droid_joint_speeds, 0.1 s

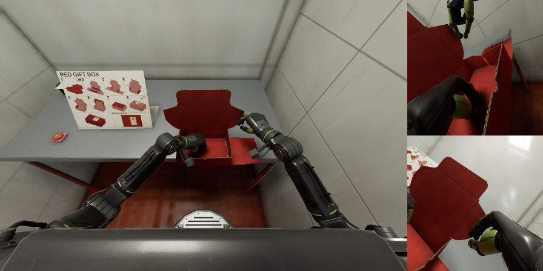R joints 1 32 -11 123 27 -38 8, 492 -173 943, 56 24 -79, 73 30 61, 3, tips 15 38 125, 24 55 125, 6 55 125, -10 40 66, -22 39 60. L joints 19 21 -39 107 34 -60 -6, 436 15 819, 11 -13 -99, -64 75 -17, 0, tips 14 -40 124, 23 -55 125, 6 -55 125, -10 -40 66, -22 -39 59. Torso joints 446. Base. Head 0 54. Camera 92 -1 1407, 59 0 -80, 0 -100 0

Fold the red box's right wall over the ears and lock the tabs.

[0.39, -0.01, -0.14, -0.36, 0.14, 0.01, -0.07, 0.97, 0.000, 0.000, 0.000, 0.000, 0.000, 0.000, 0.000, 0.000, 0.000, 0.000, 0.000, 0.000, 0.000, 0.000, 0.000, 0.00, 0.00, 0.00, 0.00, 0.00, 0.00, 0.00, 0.88, 0.000, 0.000, 0.000, 0.000, 0.000, 0.000, 0.000, 0.000, 0.000, 0.000, 0.000, 0.000, 0.000, 0.000, 0.000, 0.000, 0.000, 0.000, 0.00, 0.00, 0.00]
